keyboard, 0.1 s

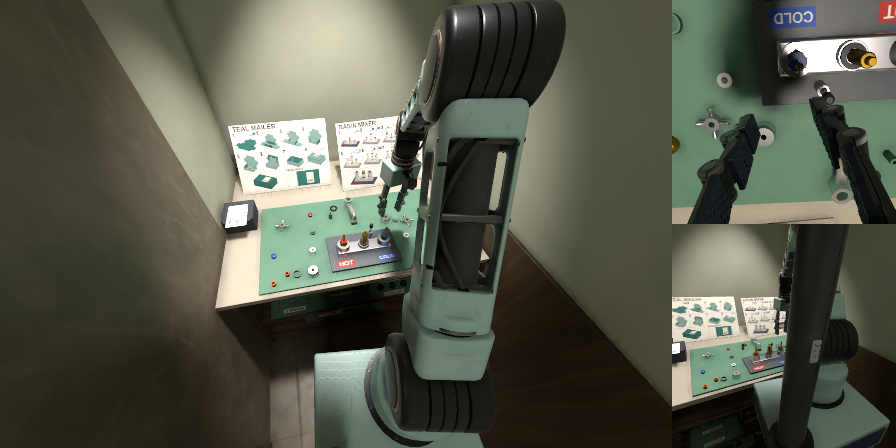R 184 536 541, 0 100 0, -92 0 -39, 52. Base. Camera 713, 0 75 66, 100 0 0

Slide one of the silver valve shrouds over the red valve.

> d4 f7 w15 q4
